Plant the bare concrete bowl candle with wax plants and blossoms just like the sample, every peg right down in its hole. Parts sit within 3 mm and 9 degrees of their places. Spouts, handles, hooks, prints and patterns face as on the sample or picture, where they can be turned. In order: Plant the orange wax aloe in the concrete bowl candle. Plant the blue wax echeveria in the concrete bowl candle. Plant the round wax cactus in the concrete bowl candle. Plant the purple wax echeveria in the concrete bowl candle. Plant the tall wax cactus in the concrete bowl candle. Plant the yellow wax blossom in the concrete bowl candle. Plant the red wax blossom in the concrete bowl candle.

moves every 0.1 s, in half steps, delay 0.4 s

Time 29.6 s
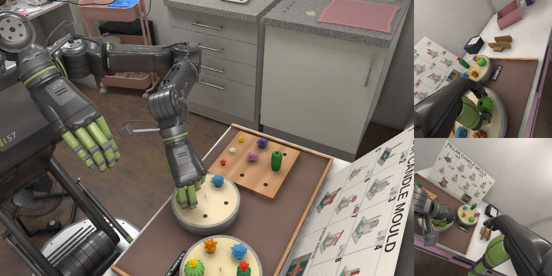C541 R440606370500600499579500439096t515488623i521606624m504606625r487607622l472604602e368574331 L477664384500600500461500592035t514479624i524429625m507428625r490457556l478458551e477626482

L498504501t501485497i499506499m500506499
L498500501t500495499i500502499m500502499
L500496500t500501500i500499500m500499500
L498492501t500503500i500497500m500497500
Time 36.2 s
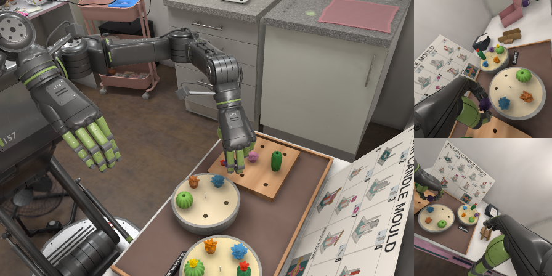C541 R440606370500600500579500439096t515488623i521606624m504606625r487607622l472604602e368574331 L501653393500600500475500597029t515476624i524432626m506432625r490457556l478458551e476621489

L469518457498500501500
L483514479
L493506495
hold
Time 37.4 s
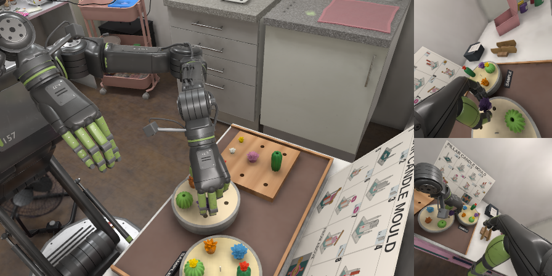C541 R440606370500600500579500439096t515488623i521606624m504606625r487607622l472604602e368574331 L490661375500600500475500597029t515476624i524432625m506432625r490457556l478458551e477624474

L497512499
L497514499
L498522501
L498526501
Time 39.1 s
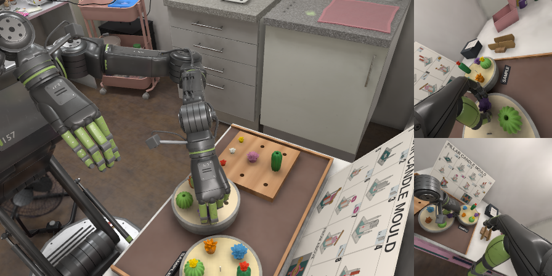C541 R439606370500600499579500439096t515488623i521606624m504606625r487607622l472604602e369574331 L490667375500600499475502597028t515476624i524433625m506433624r490457556l478458551e477628474

L498498501t500501500i500499500m500499500
L496494502t500503500i500497500m500497500e502488499
L496480502t500505500i500495500m500495500e502486499
L503466505500498500500t500507500i499491500m500492500r500502504l500502504e502486499
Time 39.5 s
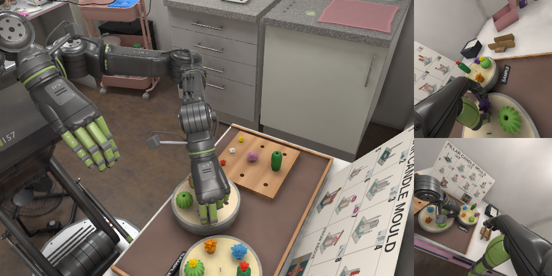C541 R440606370500600500579500439096t515488623i521606624m504606625r487607622l472604602e369574331 L490667375500600499475501597030t515477624i524432625m507432624r490457556l478458551e477627474

L521456523500496500500t500504500i499493500m500493501l500501503e502484513
L543454541500494500500m500496501r500502507l501502506e502480526
L558464553500494500500i500499500r500501504e500484536
L567478562500494500500r500500504l500500503e498488541
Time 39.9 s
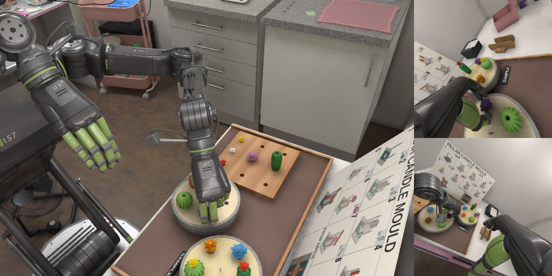C541 R440606370500600500579500439096t515488623i521606624m504606625r487607622l472604602e368574331 L490664375500600500475500597040t515482624i524427625m507427624r490457557l478459552e477625474

L571486565500494500500r500500502l500500502e497496538
L571490565502494499500r500500502l500500502e495500534
L571496565502494499500r500500502e495500530
L571500565499494498500e496502527
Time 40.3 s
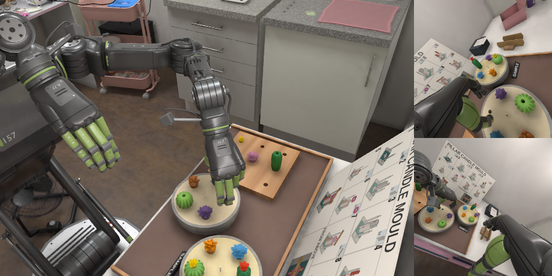C541 R440606370500600500579500439096t515488623i521606624m504606625r487607622l472604602e368574331 L502657386500600500470500596046t515484624i524423625m507423625r490459563l479461557e477621482

L571502565499494498500r500501501e498498519
L571504565500494500500
L566504561500494500500
L559506555
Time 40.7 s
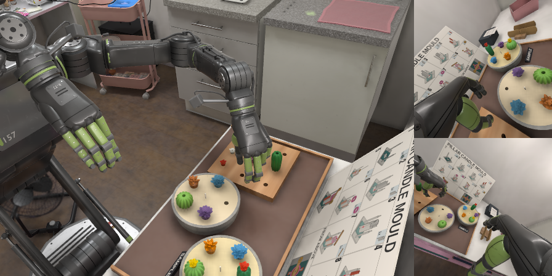C541 R440606370500600500579500439096t515488623i521606624m504606625r487607622l472604602e368574331 L521656403500600500466500594046t515484624i524423625m507423625r490459566l479461559e476621489

L542504539502496499500
L525500523502496499500
L509498509
L499496503499498498500
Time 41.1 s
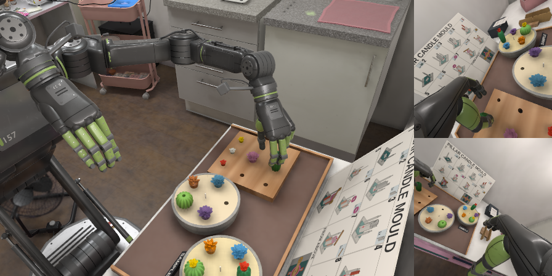C541 R440606370500600500579500439096t515488623i521606624m504606625r487607622l472604602e368574331 L534658415499600500463500593046t515484624i524423625m507423625r490460566l479461559e476621491

hold
hold
L497516499
L497532499t500495500i500502500m500503499r500500499
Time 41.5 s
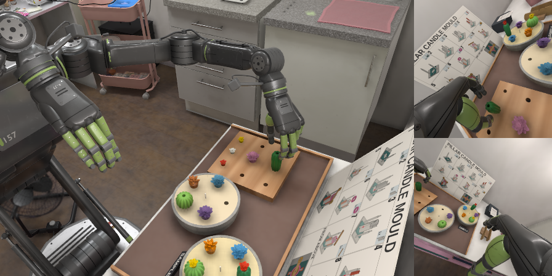C541 R440606370500600500579500439096t515488623i521606624m504606625r487607622l472604602e368574330 L537658418500600500461500592046t515484624i524423625m507423625r490460566l479461559e476622491

L497534499t500497500i500503500m500502500r500499500
L497526499t500494500m500503500r500500499
L497520499t500501500i500500501m500499500r500500501
L497510499t500494500i500503500m500503500r500500499
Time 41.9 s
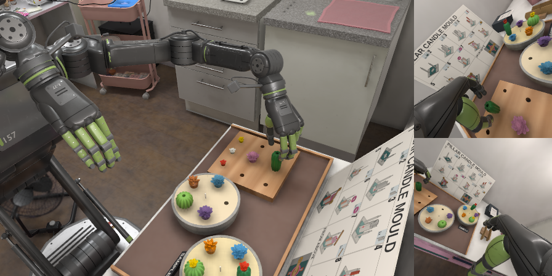C541 R440606370500600500579500439096t515488623i521606624m504606625r487607622l472604602e368574331 L537662418500600500460500592045t515483624i524423625m507424625r490460566l479461559e475623491

L497502499t500502500i500501500m499500500r500500501
hold
Li500499500m500499500
hold
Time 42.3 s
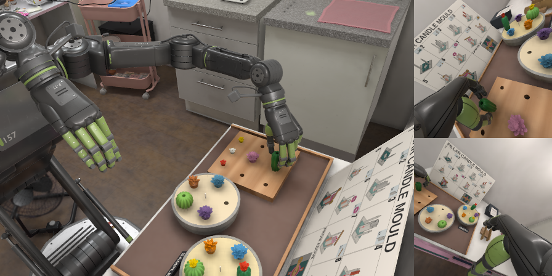C541 R440606370500600500579500439096t515488623i521606624m504606625r487607622l472604602e368574331 L538667418500600500460500592037t515478624i524426626m507426625r490460566l479461559e475625491

Lt500495500i500505500m500505500
Lt500495500
Li500505500m500505500
Lt500496500i500505500m500505500
Li500505500m500505500
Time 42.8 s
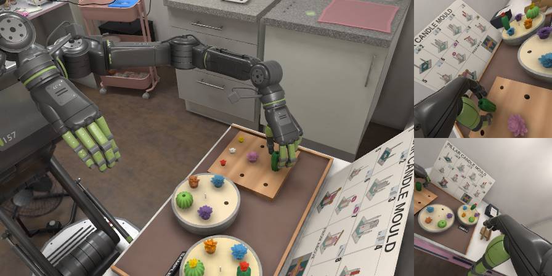C541 R440606370500600500579500439096t515488623i521606624m504606625r487607622l472604602e368574331 L538667418500600500460500592038t515480624i524427625m506427625r490460566l479461559e475625491

Lt500497500i500505500m500505500
Lt500496500m500505500
Lt500501500i500500499m500505500
Lt500495499i500503499m500501499r500500499
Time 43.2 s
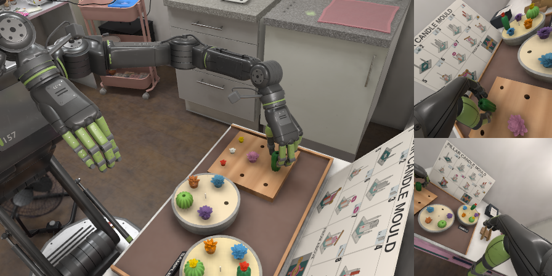C541 R440606370500600500579500439096t515488623i521606624m504606625r487607622l472604602e368574331 L538667418500600500460500592027t515475624i524433626m506433625r490460566l479461559e475625491

Lt501488497i499506498m500503498r500500497l500500498
Lt501485497i499507499m500504498l501500497
L496490500t501487497m500505498r500500497
L496480500t501487497i499508498m500506498r500500497l501499498
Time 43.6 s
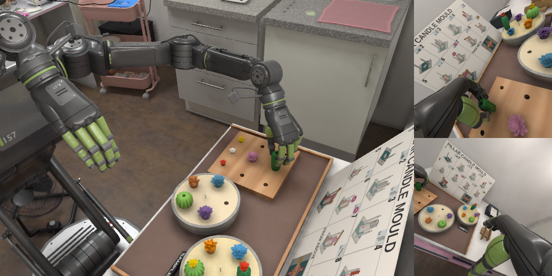C541 R440606370500600500579500439096t515488623i521606624m504606625r487607622l472604602e368574331 L538667418500600500460500592025t515476625i524435625m506437626r490460566l479461559e475625491

L497472499r500500497l500500498
L496466497r500500497l500500498
L481464485t501486497r500500497l500500498
L464466469t501486496m500506497l500499498e502482499
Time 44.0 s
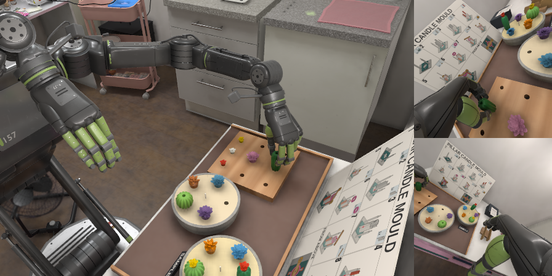C541 R440606370500600500579500439096t515488623i521606624m504606625r487607622l472604602e368574331 L538666418500600500461500592022t515473624i524436626m506436625r491460563l479461557e475625492

L447466453i498509497r500499497l500499498
L434468441t501485496l500499498
L429472435m499507498r499499498
L428474433t502482495i499509497r499499499l500499499
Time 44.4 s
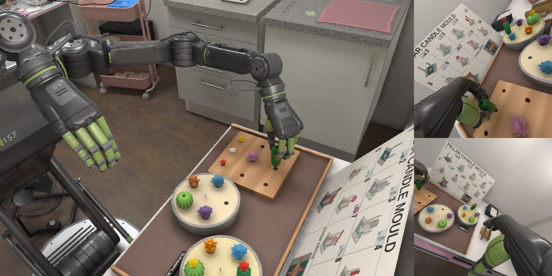C541 R440606370500600500579500439096t515488623i521606624m504606625r487607622l472604602e368574331 L534659414500600500460500592022t515473624i524436625m506437625r491460559l479460553e476622491

L428478433i499510497m500507497
L427480436r500498499
L431484439501502502500e505486466
L439486446e504488464
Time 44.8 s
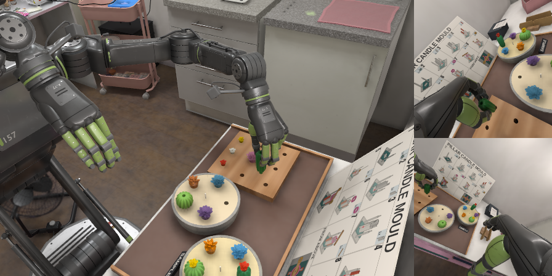C541 R440606370500600500579500439096t515488623i521606624m504606625r487607622l472604602e368574330 L522654403500600500460500592022t515473624i524437625m506437625r490459557l478459552e476620488

L455490460
L471494474
L486498489
L495498498
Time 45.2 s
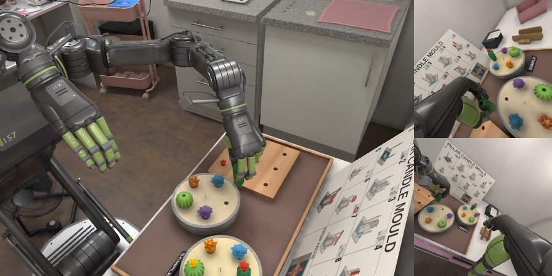C541 R440606370500600500579500439096t515488623i521606624m504606625r487607622l472604602e368574331 L506650387500600500461500592021t515473624i524437625m507437625r490457556l478458551e477618481

hold
hold
L498512501
L500528500
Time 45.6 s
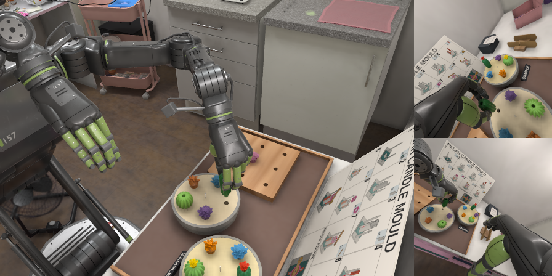C541 R440606370500600500579500439096t515488623i521606624m504606625r487607622l472604602e368574331 L502650384500600500461500592021t515473624i524437625m507437625r490457556l478458551e478618479

L500530500
L497522499
L496514500
L496512500
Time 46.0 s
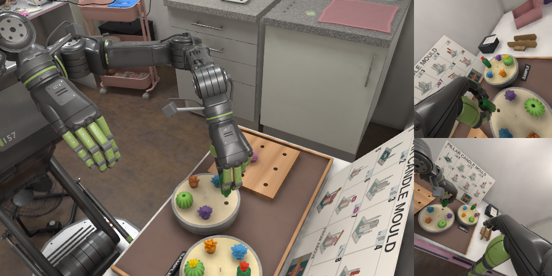C541 R440606370500600500579500439096t515488623i521606624m504606625r487607622l472604602e368574331 L503653384500600500461500592021t515473624i524437625m507437625r490457556l478458551e477619479

L497512499
L497514499
L497518499
L497522499
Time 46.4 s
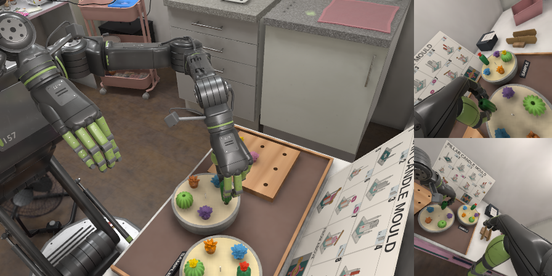C541 R440606370500600500579500439096t515488623i521606624m504606625r487607622l472604602e368574331 L503657384500600500461500592021t515473624i524437625m507437625r490457556l478458551e477621480

L498518501
hold
hold
L497504499t502486497i498507498m500505499
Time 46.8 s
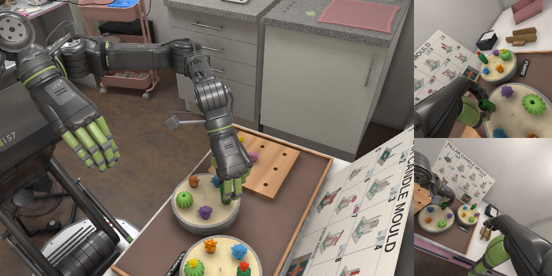C541 R440606370500600500579500439096t515488623i521606624m504606625r487607622l472604602e368574331 L503660384500600500461500592021t515473624i525437625m507437625r490457556l478458551e477623480

L497500499t500495499i499503499m500502499
L497498499t500501500i500499500m500499500
L498492501t500503500i501497500m500497500
L496478502t500504500i500495500m500495500
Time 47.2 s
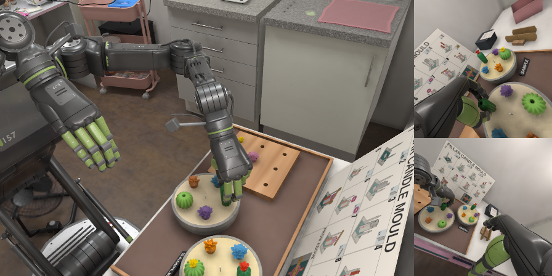C541 R440606370500600500579500439096t515488623i521606624m504606625r487607622l472604602e368574331 L503660384500600500461500592022t515474624i524437625m507437625r490457556l478458551e477623480

L497460504t500507500i500490500m500491500r500500503l501502502
L501448520t500504500i499493500r500501504l500501503
L506448544r500502507l500502506e498476532
L513470574r500501504e493482562
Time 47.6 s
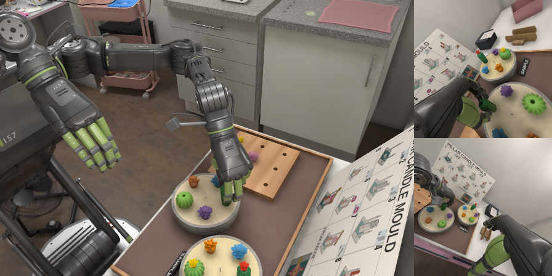C541 R440606370500600500579500439096t515488623i521606624m504606625r487607622l472604602e368574331 L503658384500600500461500592028t515477624i525434625m507434625r490457556l478458551e477622480

L517494597t500499500r500499503l500500503
L520516606r500500502l501500502
L521524604
L520532602
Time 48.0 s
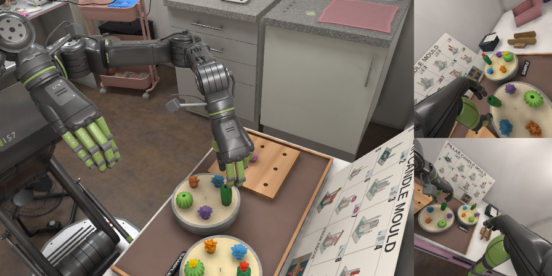C541 R440606370500600500579500439096t515488623i521606624m504606625r487607622l472604602e368574331 L505650396500600500461500592039t515481624i524427625m507427625r490459562l478461557e477618487

L519536600r500501501l500500501
L518540598r500501501
L517542597r500501502
L517542592
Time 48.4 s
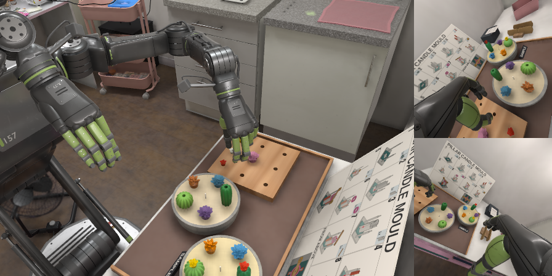C541 R440606370500600500579500439096t515488623i521606624m504606625r487607622l472604602e368574331 L510655416500600500461500592038t515480624i524427625m507427625r490459564l479461559e471620507

L516542584499498498500
L511534562
L505522536502500499500
L501508515
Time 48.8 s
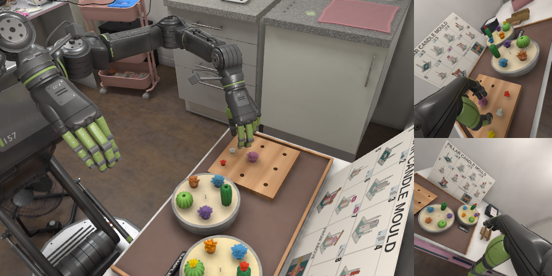C541 R440606370500600500579500439096t515488623i521606624m504606625r487607622l472604602e368574331 L514665438499600500461500592038t515480624i524427625m507427625r490460566l479461559e462621521

hold
hold
hold
L499508498t500497500i500503500m500503500
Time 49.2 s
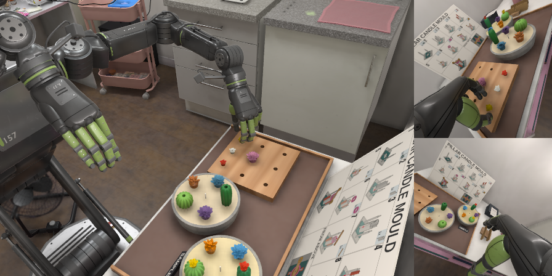C541 R440606370500600500579500439096t515488623i521606624m504606625r487607622l472604602e368574331 L516670447500600500461500592038t515480624i524427625m507427625r490460566l479461559e458620526

L500518500t500495499i500502500m500502500r500500499
L498520501t500497500i500503500m500503500r500499500
L497516499t500494499i500502500r500500499
L497510499t500501500i500499500m500499500r499500500
L497504499t500494499i500503499m500503499r500500499l500500499
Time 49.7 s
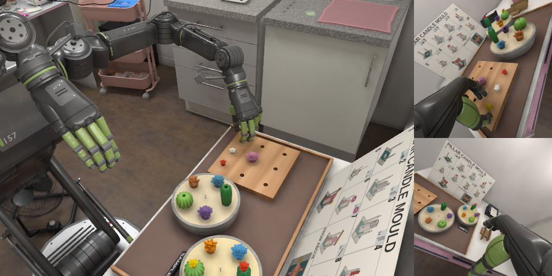C541 R440606370500600500579500439096t515488623i521606624m504606625r487607622l472604602e368574331 L516672447500600500461500592035t515478624i524428625m507428625r490460566l479461559e458620526

L497500499t500502500i500501500m500500501r500500501l500501500
Lt500502501
Lt500504501i500499501m500499501l500500501
Lt500504501
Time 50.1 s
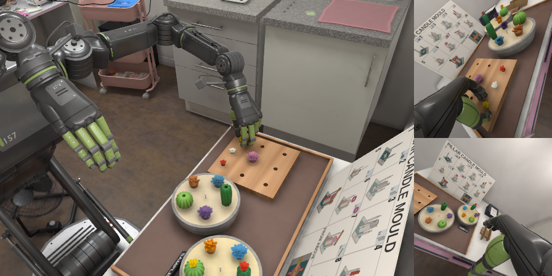C541 R440606370500600500579500439096t515488623i521606624m504606625r487607622l472604602e368574331 L516675447500600500461500592030t515474624i524429625m507429625r490460566l479461559e459621526

Lt500498501i500505500m500505500
Lt500497500
Lt500496500i500506500m500505500
Lt500499500i500501500m500501500
Lt500494499i500502499m500502499r500500498l501500499
Lt500491498i499503499m500503499r500500497l501500497
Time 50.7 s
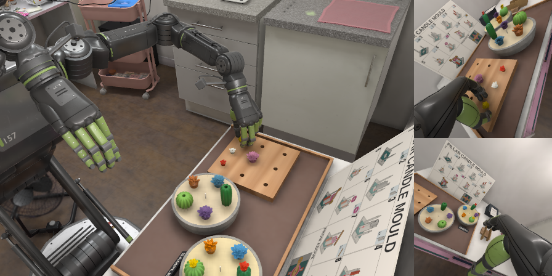C541 R440606370500600500579500439096t515488623i521606624m504606625r487607622l472604602e368574331 L516675447500600500461500592026t515474625i524433626m507433625r490460567l478461560e459621526

Lr500500497
Lr500500497l501500497
Li500503499m500502499r500500497
L497492499r500500497l500500498
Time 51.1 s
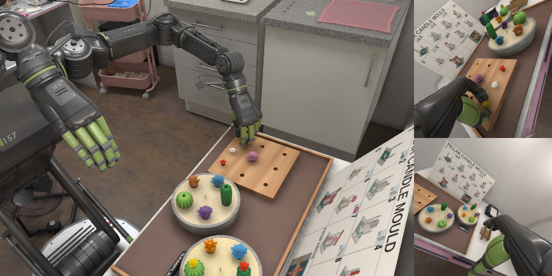C541 R440606370500600500579500439096t515488623i521606624m504606625r487607622l472604602e368574331 L516675447500600500461500592020t515471624i524437625m507437625r490460566l479461559e459621526

L497484499r500500497l500500498
L497476499l500500498
L494472496r500499498l500499498e501486502
L485468483e503490496
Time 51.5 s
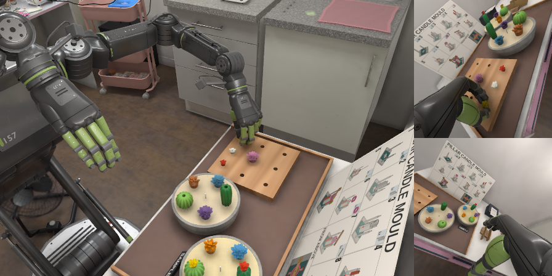C541 R440606370500600500579500439096t515488623i521606624m504606625r487607622l472604602e368574331 L516675447500600500461500592015t515468623i523438625m507438624r490460562l479461556e459621526

L475466463l500499499
L460470439r499499499l500499499
L451466421
L444466416
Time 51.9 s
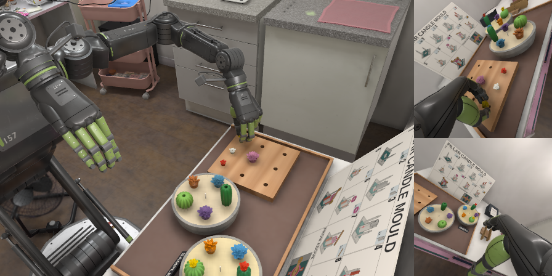C541 R440606370500600500579500439096t515488623i521606624m504606625r487607622l472604602e368574330 L515670446500600500461500592015t515468624i524438625m507439624r490460559l479460553e459619526

L443468414
L443470414
L444472416e532500444
L446474415e533496436
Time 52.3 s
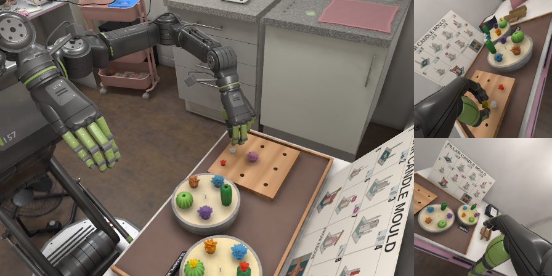C541 R440606370500600500579500439096t515488623i521606624m504606625r487607622l472604602e368574330 L507664433500600500461500592015t515468624i524438625m507439624r490459558l478459552e463620520

L443476414
L442480413
L443480414
L445484418t502495499r500499499
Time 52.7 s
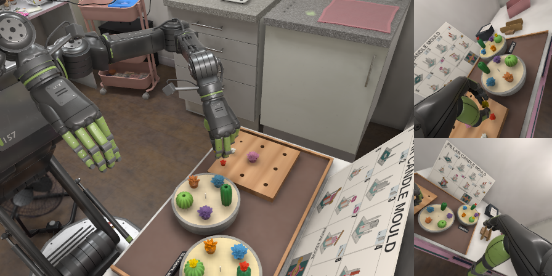C541 R440606370500600499579500439096t515488623i521606624m504606625r487607622l472604602e368574330 L496658414500600500460500592015t515468624i524438625m507439624r490459558l478459552e470620507

L451488426
L463492445
L477494467e504492464
L488496486
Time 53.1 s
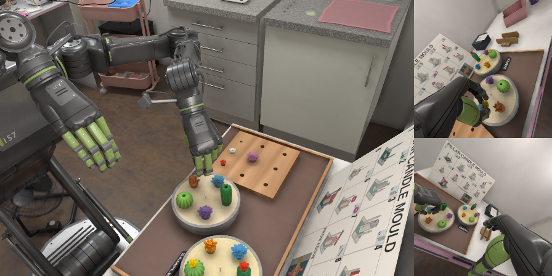C541 R440606370500600500579500439096t515488623i521606624m504606625r487607622l472604602e368574331 L484654395500600500460500592015t515468624i524438625m507439624r490459558l478459552e476621490

L496498496498500501500
L498500501
hold
hold
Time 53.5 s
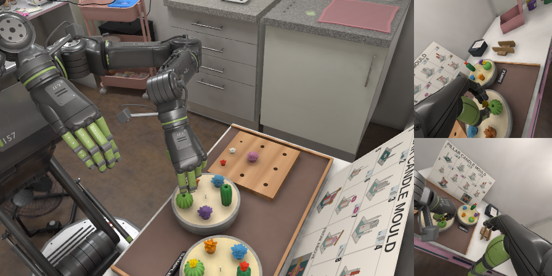C541 R440606370500600500579500439096t515488623i521606624m504606625r487607622l472604602e368574331 L477653384501600500460500592014t516468624i524438625m507439624r490458557l478459552e477620481

hold
L496508502
L496518504
L496518504
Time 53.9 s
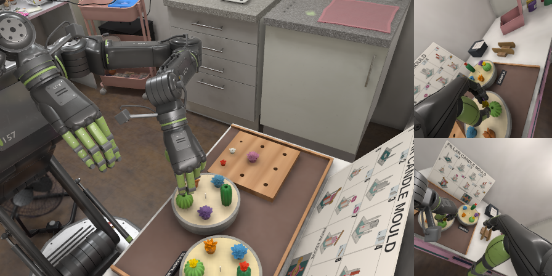C541 R440606370500600500579500439096t515488623i521606624m504606625r487607622l472604602e368574331 L477653384500600499460500592014t516468624i524438625m507439624r490458557l478459552e477620481

L496512502
L497508499
L497506499
L497504499
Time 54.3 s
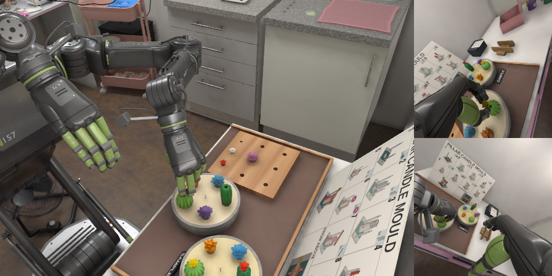C541 R440606370500600500579500439096t515488623i521606624m504606625r487607622l472604602e368574331 L477656385500600500460500592014t516468624i524438625m507439624r490458557l478459552e477622482

hold
hold
Lt500497499m500501500
L497494499t500499500i500501500
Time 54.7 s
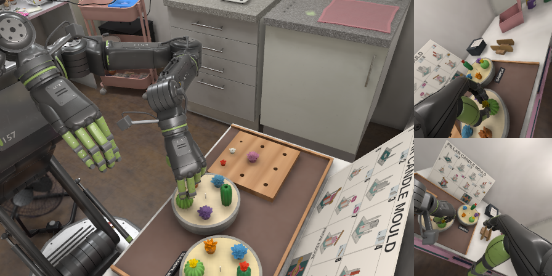C541 R440606370500600500579500439096t515488623i521606624m504606625r487607622l472604602e368574331 L477658385500600500460500592014t516468624i524438625m507439624r490458557l478459552e477622482

L497486499t500501500i500499500m500499500
L497476499t500503500i500497500m500497500
L498474496t500505500i500495500m500494500
L498480492t500506500i500495500m500494500r500501504l500501503
L498488492i500496501m500495501
